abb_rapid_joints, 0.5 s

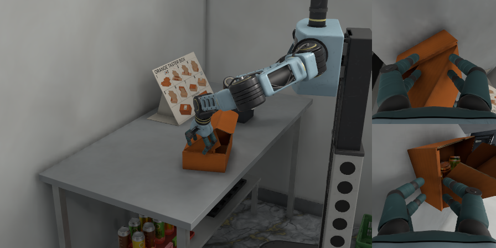R joints 10 45 -33 91 97 -56 -79, 432 -147 82, 12 78 -62, 10 61 79, 34, tips 19 -25 131, 19 24 131, -19 25 131, -19 -25 131. L joints 74 52 -103 104 -102 46 30, 459 137 116, 14 -35 -93, 89 -37 27, 55, tips 19 36 131, 19 -35 131, -19 -35 131, -19 36 131. Torso joints 794. Base. Camera 126 1829 922, 21 -90 -38, -98 -22 0
T_ROB_R: MoveAbsJ [10.3,45.1,-33.2,91.0,96.6,-56.4,-79.2], vmax, fine, tool0;
T_ROB_R: g_MoveTo 33.5;
T_ROB_R: Set_thumb [18.9,-25.3,131.3];
T_ROB_R: Set_index [18.6,24.4,131.4];
T_ROB_R: Set_middle [-18.6,25.2,130.9];
T_ROB_R: Set_ring [-18.6,-25.0,131.2];
T_ROB_L: MoveAbsJ [74.0,51.5,-103.4,104.3,-101.7,46.3,29.8], vmax, fine, tool0;
T_ROB_L: g_MoveTo 54.8;
T_ROB_L: Set_thumb [18.5,35.6,131.4];
T_ROB_L: Set_index [18.6,-35.4,131.2];
T_ROB_L: Set_middle [-18.6,-35.1,130.7];
T_ROB_L: Set_ring [-18.6,36.3,131.0];
Set_torso [793.9];
Set_base [0.0,0.0,0.0];

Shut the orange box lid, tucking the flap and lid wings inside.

T_ROB_R: MoveAbsJ [5.0,56.0,-30.3,105.3,94.3,-54.2,-70.1], vmax, fine, tool0;
T_ROB_R: g_MoveTo 36.6;
T_ROB_R: Set_thumb [18.9,-25.5,131.3];
T_ROB_R: Set_index [18.6,27.3,131.3];
T_ROB_R: Set_middle [-18.6,25.9,131.0];
T_ROB_R: Set_ring [-18.6,-25.3,131.2];
T_ROB_L: MoveAbsJ [74.8,49.4,-103.7,102.7,-100.9,49.9,31.2], vmax, fine, tool0;
T_ROB_L: Set_thumb [18.8,35.8,130.5];
T_ROB_L: Set_index [18.6,-36.0,130.8];
T_ROB_L: Set_middle [-18.6,-31.3,130.2];
T_ROB_L: Set_ring [-18.6,28.6,131.0];
Set_base [-0.1,0.1,0.0];
